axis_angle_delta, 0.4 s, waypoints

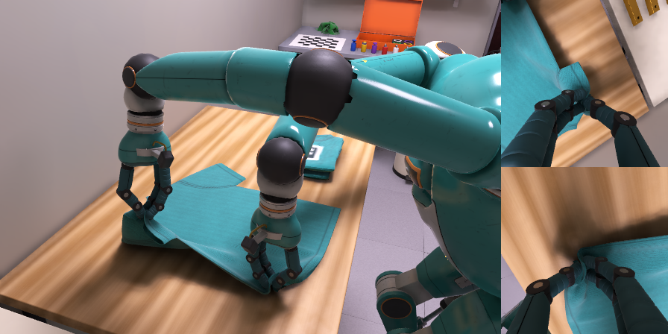R 433 263 26, 1 4 -100, 89 -45 -1, 0, tips 0 -12 146, 12 5 147, -12 6 147. L 671 233 126, 5 19 -98, 71 68 17, 0, tips 0 6 146, 12 -5 147, -12 -6 147. Base. Camera 403 811 572, 12 -86 -50, -99 -15 2

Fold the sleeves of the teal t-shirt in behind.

right position: 0.0 0.2 -0.9; rotation: -0.83 0.05 0.55 2.2; gripper: 0.0; thumb: 0.0 1.5 -0.7; index: 0.0 -1.2 -0.6; middle: 0.0 -1.1 -0.5
left position: 0.1 0.3 -0.2; rotation: -0.99 0.14 -0.02 0.5; thumb: 0.0 -3.1 -2.1; index: 0.0 2.5 -1.4; middle: 0.0 2.5 -1.4
